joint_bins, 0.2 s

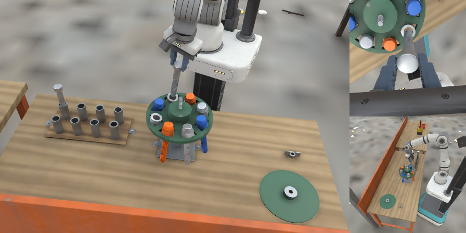R joints -9 11 110 -7 69 21, 469 41 363, -16 -14 -98, -15 -98 16, 31. Torso joints 523. Base. Camera 1255 348 992, -65 -25 -72, -41 91 4

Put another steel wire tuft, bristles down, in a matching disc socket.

129 131 134 127 120 129 47 128 128 128 128
